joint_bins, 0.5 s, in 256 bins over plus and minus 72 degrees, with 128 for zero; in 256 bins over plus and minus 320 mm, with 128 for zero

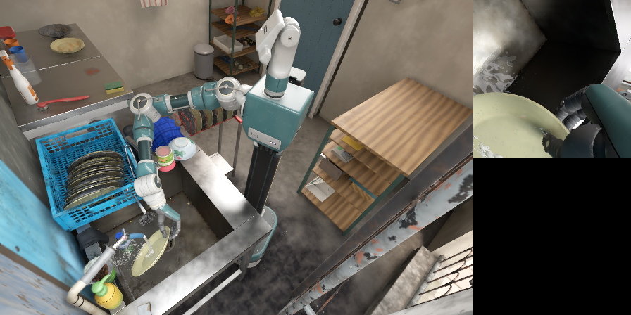R joints 58 60 -81 102 -88 47 52, 516 -162 323, 69 23 -69, -67 58 -47, 0, tips 16 50 121, 21 65 124, 4 60 124, -12 56 120, -28 62 109. Torso joints 733. Base. Camera 771 194 1251, -61 -26 -75, -48 87 9

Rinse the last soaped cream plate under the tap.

116 151 141 142 175 121 109 0 128 128 128 128 128 128 128 128 128 128 128 128 128 128 128 128 128 128 128
